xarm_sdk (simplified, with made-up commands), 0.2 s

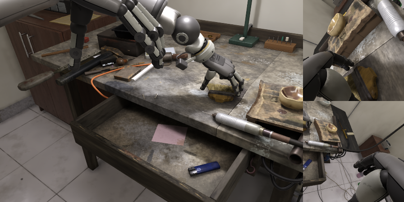R 521 59 1086, 0 0 -100, 100 0 0, 81, tips 13 -10 103, 18 89 104, 3 90 105, -11 90 102, -24 88 86. L 781 366 825, 10 20 -97, -89 46 0, 81, tips 13 11 103, 20 -89 104, 5 -90 105, -9 -34 56, -18 -33 50. Camera 543 -232 1213, 5 83 -55, 99 -11 -7
right.set_servo_cartesian([521.3, 59.3, 1086.4, 180.0, 0.0, 90.0])
right.set_gripper_position(850)
right.move_thumb(12.5, -10.3, 103.3)
right.move_index(17.8, 89.0, 104.3)
right.move_middle(3.3, 89.6, 105.3)
right.move_ring(-10.6, 89.9, 102.2)
right.move_little(-23.7, 87.8, 85.8)
left.set_servo_cartesian([780.8, 366.2, 825.0, 179.9, 13.0, -117.2])
left.set_gripper_position(850)
left.move_thumb(12.6, 10.6, 103.2)
left.move_index(19.9, -89.1, 104.2)
left.move_middle(5.3, -89.5, 105.2)
left.move_ring(-8.5, -33.8, 55.9)
left.move_little(-17.7, -32.6, 50.3)

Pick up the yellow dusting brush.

right.set_servo_cartesian([521.2, 59.2, 1086.4, 180.0, 0.0, 90.0])
left.set_servo_cartesian([780.8, 366.1, 812.0, 179.9, 13.0, -117.2])
left.move_thumb(12.6, 10.3, 103.3)
left.move_index(19.9, -88.9, 104.3)
left.move_middle(4.9, -89.5, 105.3)
left.move_ring(-8.6, -33.9, 55.7)
left.move_little(-17.7, -32.6, 50.7)
